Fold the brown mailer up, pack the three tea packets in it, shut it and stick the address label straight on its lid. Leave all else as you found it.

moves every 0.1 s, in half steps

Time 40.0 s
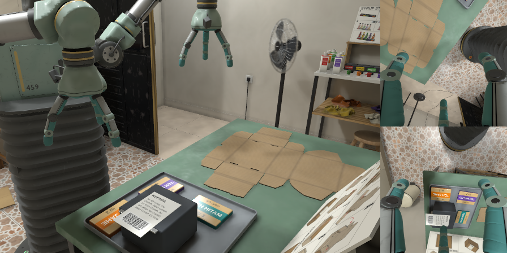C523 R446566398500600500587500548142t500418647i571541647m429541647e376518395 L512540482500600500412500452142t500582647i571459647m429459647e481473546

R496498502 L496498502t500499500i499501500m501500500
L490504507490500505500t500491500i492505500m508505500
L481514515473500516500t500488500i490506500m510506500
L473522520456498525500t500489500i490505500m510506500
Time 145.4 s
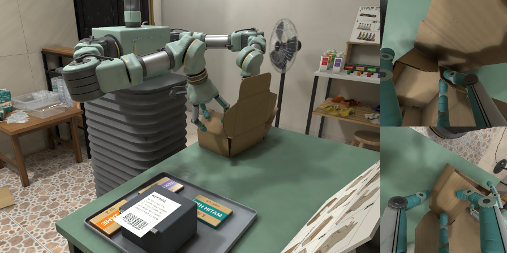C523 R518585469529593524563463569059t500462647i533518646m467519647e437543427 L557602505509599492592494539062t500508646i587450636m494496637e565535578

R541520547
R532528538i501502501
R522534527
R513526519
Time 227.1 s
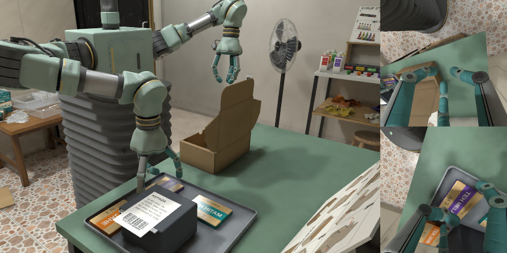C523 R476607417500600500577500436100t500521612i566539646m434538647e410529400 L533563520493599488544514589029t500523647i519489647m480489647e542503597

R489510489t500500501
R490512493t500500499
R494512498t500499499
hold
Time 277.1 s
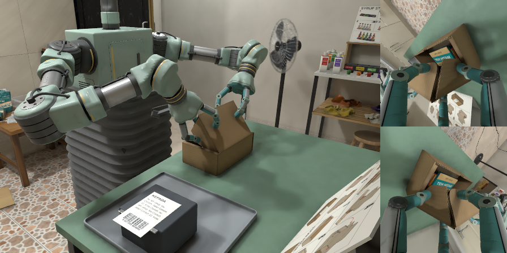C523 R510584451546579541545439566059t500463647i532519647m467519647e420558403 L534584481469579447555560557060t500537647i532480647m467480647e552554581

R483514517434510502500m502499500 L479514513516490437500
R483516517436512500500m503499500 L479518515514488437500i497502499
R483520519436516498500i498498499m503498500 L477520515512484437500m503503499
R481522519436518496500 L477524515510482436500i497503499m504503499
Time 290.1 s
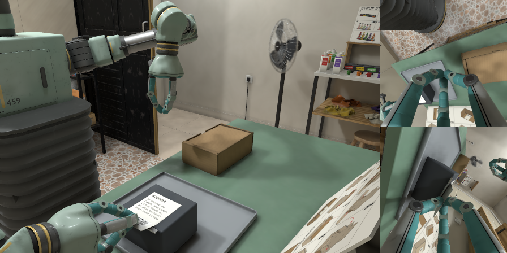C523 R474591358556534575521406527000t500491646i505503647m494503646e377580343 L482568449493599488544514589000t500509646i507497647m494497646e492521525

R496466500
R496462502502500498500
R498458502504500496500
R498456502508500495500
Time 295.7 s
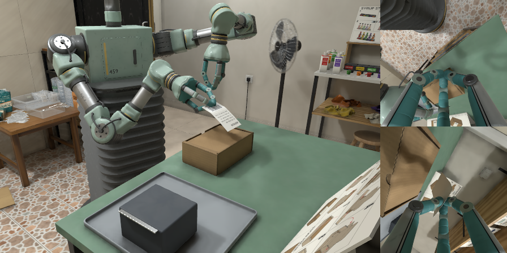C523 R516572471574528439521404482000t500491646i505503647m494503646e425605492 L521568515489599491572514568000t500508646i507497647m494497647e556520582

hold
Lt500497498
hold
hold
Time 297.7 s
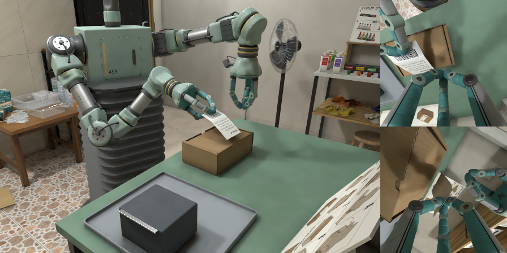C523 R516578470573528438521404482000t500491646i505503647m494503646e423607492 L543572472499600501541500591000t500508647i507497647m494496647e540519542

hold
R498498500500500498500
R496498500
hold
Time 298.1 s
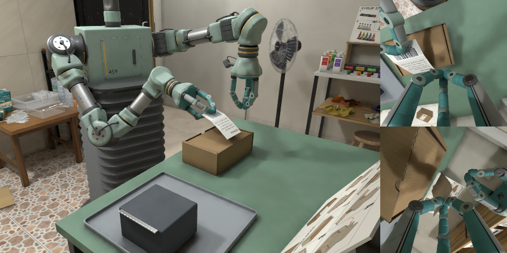C523 R517578470574528438521404482000t500491646i505503647m494503646e422607492 L543572472500600500541500591000t500508647i507497647m494496647e540519542

R496498502 L494498500
R498506500 L483506485
R498516498500498500500 L468516470
R498524496500496500500 L457526455
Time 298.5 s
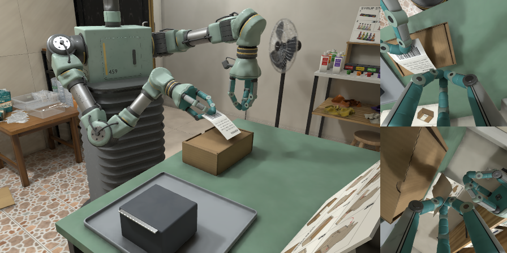C523 R517579470574527438521404482000t500491646i505503647m494503646e422608492 L541573470500600500541500591000t500508647i507497647m494496647e538520540

R498526496 L453532451
R496526500502496502500e483504489 L457534455
R492528505502498504500e484506493 L462538462
R492528507504500504500 L472538470
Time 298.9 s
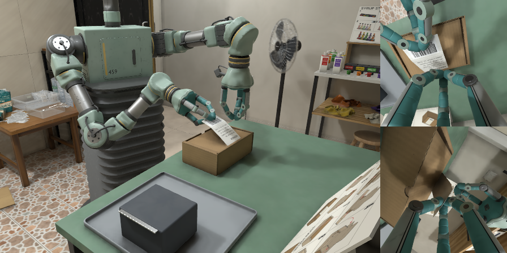C523 R516584470575528440522404482000t500491646i505503647m494503646e419609491 L535579462500600501541500591000t500508647i507497647m494496647e534524533

R489528509504500504500 L476538474
R492526505506500506500 L479538481
R492524505 L483536485
R494516504504500504500 L487538491
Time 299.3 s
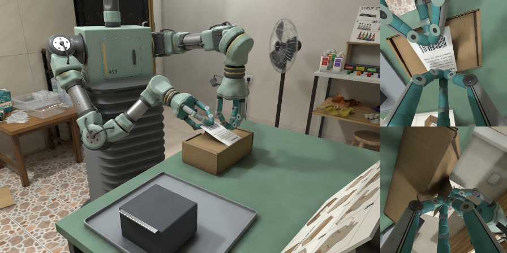C523 R515588471574532440524405480000t500491646i505503647m494503646e417611492 L532584459500600500541500591000t500508647i507497647m494496647e531528529

L492540496
L494540500
L496538502
L498534502
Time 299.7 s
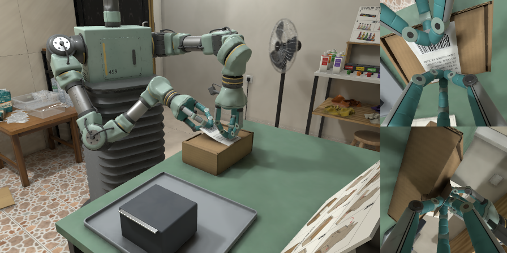C523 R515590471573533441526406479000t500491646i505503647m494503646e417611493 L531591458500600500541500591000t500508647i507497647m494496647e531532529

L498528502
L498520502t500491495i488506493m511507493
Lt500485492i481510487m518511487
Lt500483490i479511485m521512485
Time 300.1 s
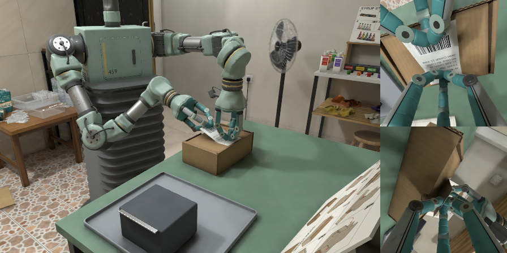C523 R515590471573533441526406479000t500491646i505503647m494503646e417611492 L531593458500600500541500591000t500507646i507497646m495497646e531533529

Lt500484491
hold
Lm520512486
Rt500509495i487492491m512493492 L498516502i479511486
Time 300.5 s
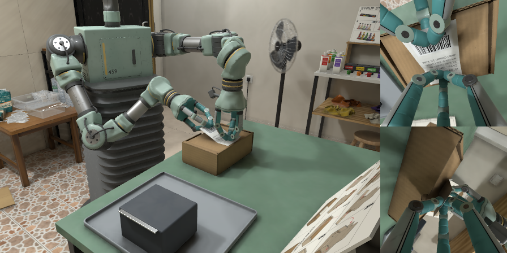C523 R515590471573533441526406479000t500491646i505503647m494503646e417611492 L531593458500600500541500591000t500507646i506498646m496497646e531533528

Rt500503499i495497498m504498498 L498502504t500484491m521513486
Rt500499500i501500500m499500500 L496488506
Rt500498500i502501500m498501500 L487484511
R498498500t500497500i503501500m497501500 L479484521m521513485
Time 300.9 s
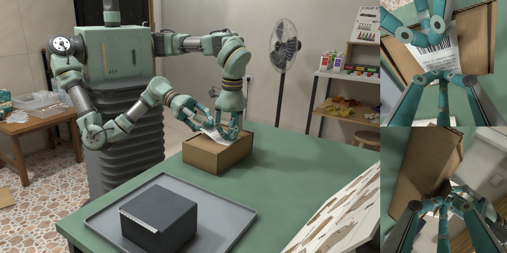C523 R515590471573533441526406479001t500490646i506504647m492504647e417611493 L531593458500600500541500591000t500507646i506498646m496497647e531532529

Rt500496500i504502500m497502500 L470484524m521513484
Rt500492500i508505499m495504500 L468488526
Rt500492500 L477496521
Rt500493500 L485506511
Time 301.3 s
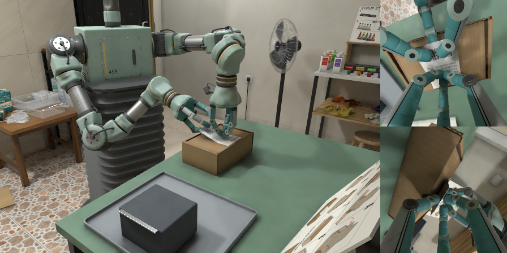C523 R515590471573533441526406479015t500482646i513507646m488507646e417611493 L527591462500600500541500591000t500507646i506498646m496497647e534530532

Ri502501500m498501500 L494514506
L496518502t500486492i482509488m518511487
L496518502t500493496i490505494m510506494
L496520502t500494497i492503496m508504495
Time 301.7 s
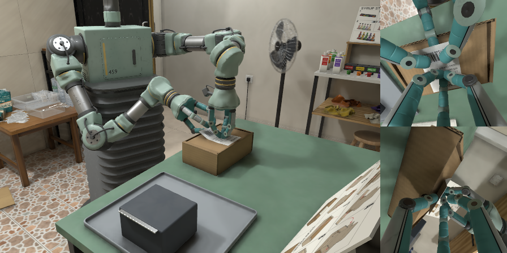C523 R515590471573533441526406479020t500478646i514508646m486508646e417611492 L526593462500600500541500591000t500507646i507498646m496497647e534532532

Rt500501500 L496526502t500488494i485507491m515509490
R496498502t500502500 L498532502t500483490i478511485m521512484
R492498505t500503500 L498532502
R488498507t500504500
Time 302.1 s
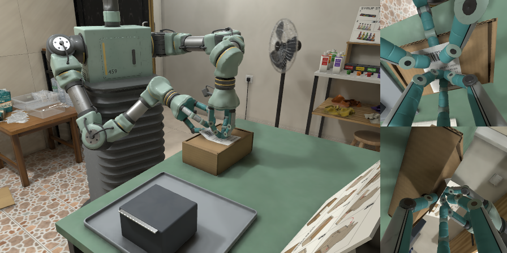C523 R515590471573533441526406479021t500478647i514508646m486508646e417611492 L526593462500600499541501591000t500507646i507498646m496497646e534532532

R485498511t500505499 Lt500483491m521512485
R481498513t500506498
R475496518
R468496524t500506497
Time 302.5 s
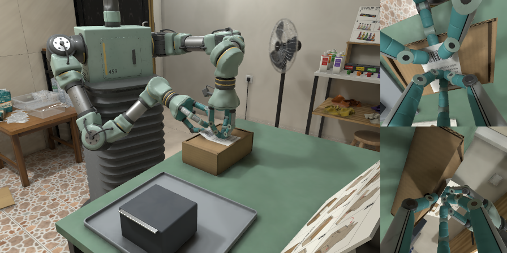C523 R514590472573533441526406479020t500479649i514508646m486508646e416612493 L526594462500600499541501591000t500507646i507498646m496497646e534532532

R462494530e485516515
R458494533t500507496e485518519
R456494537e483520523
R453494539t500509495e484522527
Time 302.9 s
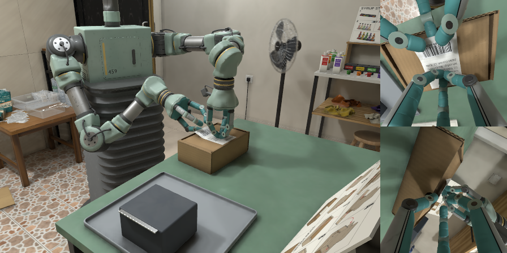C523 R510590475573533440525405479020t500478649i514508646m486508646e413615495 L525594462499600500541501591000t500507646i507499646m497497646e534532532

R462494534 L508532504
Rt500503498
Rt500498502
hold
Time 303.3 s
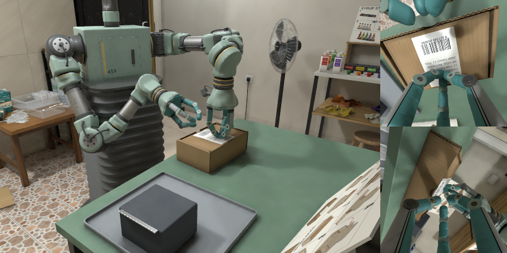C523 R504589480574533441525406479015t500485645i514508646m486508646e412617498 L525593462500600499541501591000t500506646i507498646m497497646e534532532

hold
hold
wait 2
R504500498
R504502496
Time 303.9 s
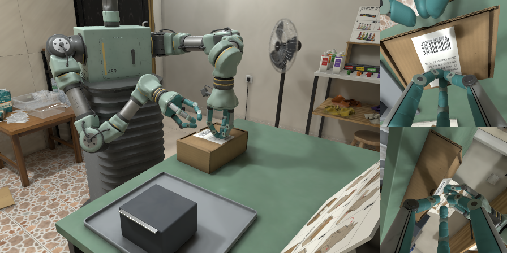C523 R504590480573533441526406479016t500484646i514508646m486508646e412617498 L525593462500600499541501591000t500506646i507498646m497497646e534532532

hold
hold
R502500500
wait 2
R492484496 L504524502
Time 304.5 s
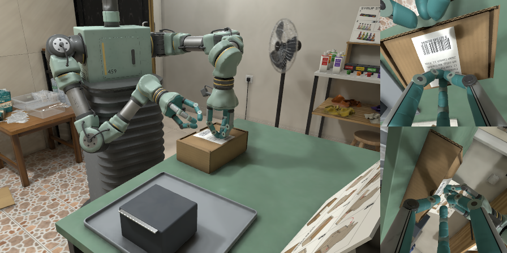C523 R505590480573533441526406479016t500484646i514508646m486508646e412617498 L525593462500600499541501591000t500506646i507498646m497497646e534532532

R479466491 L502516500502502498500
R461454484 L502508500
R447448477e496498494 L500500500
R433448474e491498489 L500494500502502498500i478510485
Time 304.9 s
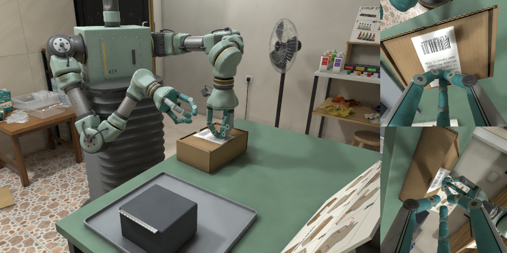C523 R499584477574533441526406479016t500484646i514508646m486508646e412617498 L525593462500600500542500591000t500507646i507498646m496497646e534532531

R428448471 L498486502
R426448473 L492486507
R429448476 L483486515
R433446478e509490489 L477490521
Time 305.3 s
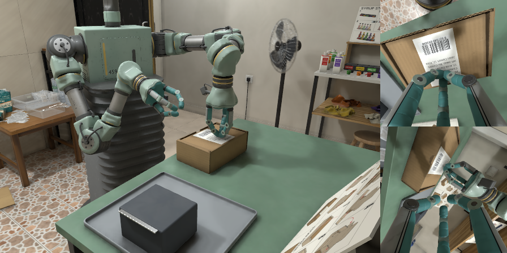C523 R488576473574533441526406479016t500484646i514508646m486508646e411617498 L524592462501600501542499591000t500507646i507498646m496497647e534531532

R439448478e511486483 L475496522
R455460483e509486483 L481504517
L487512509
L494518504
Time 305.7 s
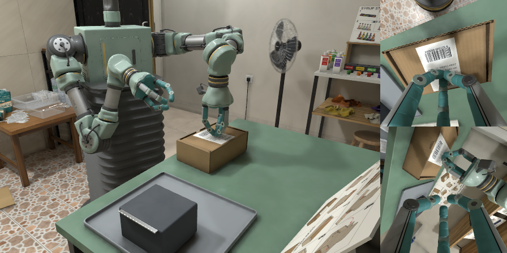C523 R482570470574533441526406479016t500484646i514508646m486508646e413615496 L522593465501600500542499591000t500507646i507498646m496497647e535530534

L496518502t500489494i485507491m514509490
L498500502t500497498i494502497m505504497
L496488504t500492495i488506493m511508493
L483486513t500485492i481510487m518512487
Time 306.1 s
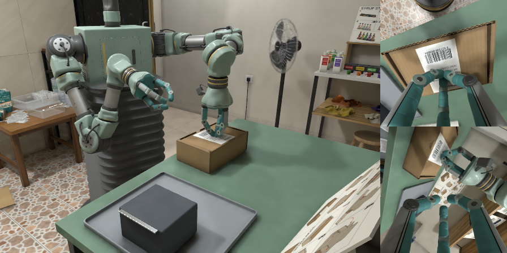C523 R481570470573533441526406479016t500484646i514508646m486508646e413615496 L521593465501600500542499591000t500508647i507498647m495497647e535531534

L472488524t500483490i478511485m522513484
L472496524m521513484
L481508519
L490514507
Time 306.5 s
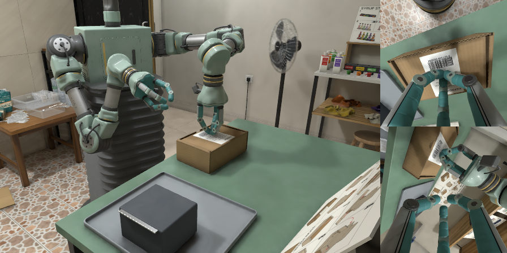C523 R481570470573533441526406479016t500484646i514508646m486508646e413615496 L518593468501600500542499591000t500507646i507498647m496497647e537529535

L496516502
L498500500
L496486504t500484491i479510486m520512486
L483484513i478510485m521513485
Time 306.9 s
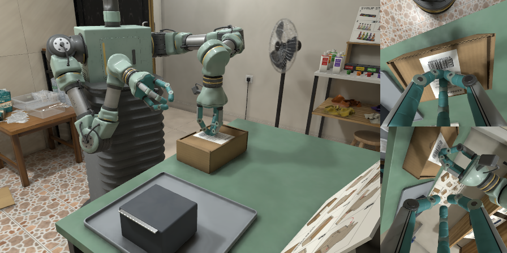C523 R481570470573533441526406479016t500484646i514508646m486508646e413615496 L518593468501600501542499591000t500507646i507498647m496497647e537530535

L470486524t500483490m521513484
L470498524
L479508517
L492516507
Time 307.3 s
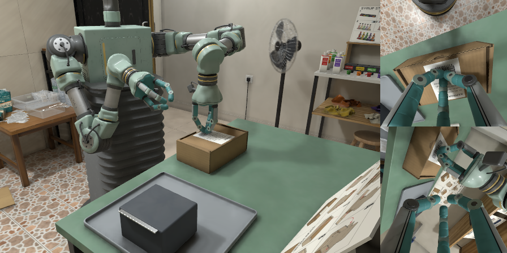C523 R481570470573533441526406479016t500484646i514508646m486508646e413615496 L514593471501600500542499591000t500507646i507498647m496497647e538528537

L496516504
L498500502
L496486504t500489494i485507491m513508491
L485484513t500497498i494502497m505503497
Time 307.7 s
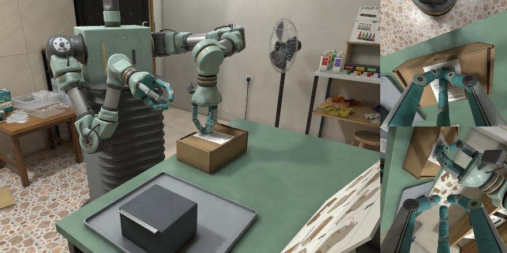C523 R481570470573533441526406479016t500484646i514508646m486508646e413615496 L514594471501600500542499591000t500507646i507498647m496497647e538529537

L475486520i495501497m504503497
L475496522t500497498i495502497
L481508515i495502497m505503497
L490516507
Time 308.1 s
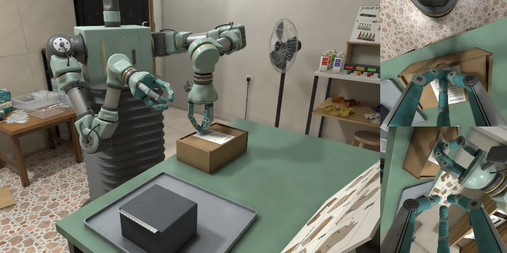C523 R481570470573533441526406479016t500484646i514508646m486508646e413615496 L511593474501600500542499591000t500508647i508498647m495496647e539527538

L494520502
L496514502
hold
Lt500491495i488505493m511506493
Lt500485492i481509487m519511487
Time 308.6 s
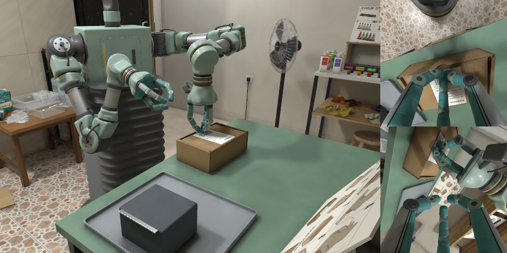C523 R481570470573533441526406479016t500484646i514508646m486508646e413615496 L510594474501600500542500591000t500508646i507498646m496497646e539528538

Lt500483490i479511485m521512485
L498510502i479510486
Lt500484491
hold
R496496502 Lt500483491i478510486
Lm520513485
R496496502
hold
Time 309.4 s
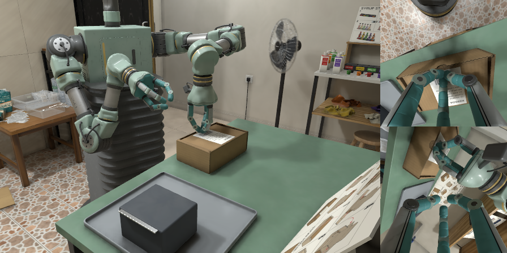C523 R481570470573533441526406479016t500484646i514508646m486508646e413615496 L510594474501600500542500591000t500507646i507498646m496497646e539528538

hold
L498476502t500484491
L502444506t500491494i486506490m512508490
L519418521t500507499i502496498m495498498
L539406543t500519500i515489500m482491500
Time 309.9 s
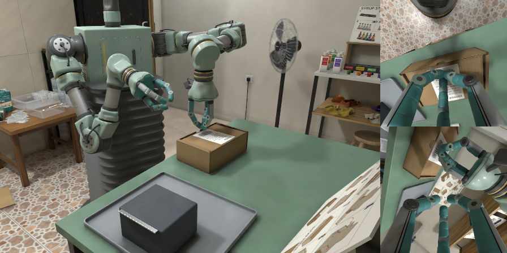C523 R481570470573534441526406479016t500484646i514508646m486508646e414615496 L511589475501600501542499591000t500508646i507498645m495496645e539524539

L558408564t500520501i517488501m481490501
L572414575
L577418581
L573422577t500501500
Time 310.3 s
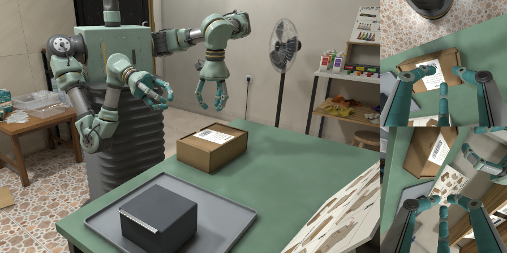C523 R481570470573533441526406479016t500484646i514508646m486508646e414615496 L522575485501600500542500591038t500528647i523486646m477487646e544516551

L553442557
hold
hold
L502494504500500500500
